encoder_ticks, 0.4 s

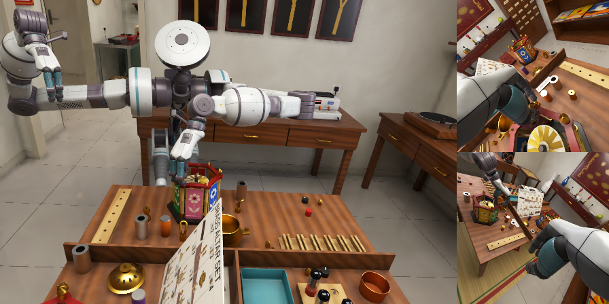R joints 8 80 83 125 108 -103 13, 422 -477 1154, 0 0 -100, 94 34 0, 24, tips 21 35 153, 30 80 155, 6 81 154. L joints 136 33 -89 117 69 -72 58, 682 -67 939, 0 2 -100, -86 51 1, 21, tips 22 -39 153, 30 -80 153, 5 -79 152. Torso joints 269. Base. Camera 1542 -189 1475, -85 28 -44, 27 96 8
2141,2962,2995,3465,3279,880,2198,24,21,35,153,30,80,155,6,81,154,3590,2424,1038,3383,2829,1232,2712,21,22,-39,153,30,-80,153,5,-79,152,269,0,0,2048

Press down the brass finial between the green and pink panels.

2141,2962,2995,3465,3279,880,2198,24,22,35,153,30,80,154,6,81,154,3592,2424,1040,3382,2832,1230,2711,26,22,-35,153,30,-81,155,5,-81,155,269,0,0,2048
